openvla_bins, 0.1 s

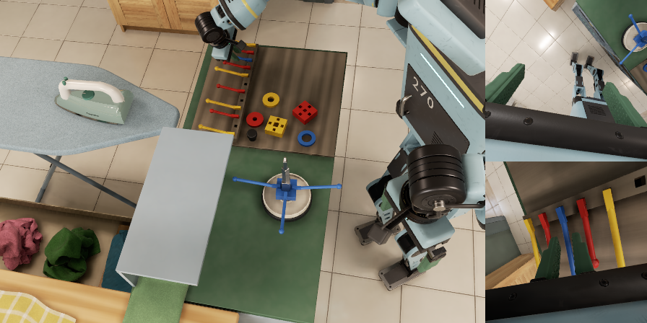R -21 -364 1654, 39 19 90, -23 97 -11, 18. L 277 124 828, 10 49 86, -37 -79 49, 110. Base. Camera 1323, -10 -49 -87

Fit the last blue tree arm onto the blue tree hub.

128 128 128 128 129 129 42 128 128 128 128 128 128 255 128 128 128
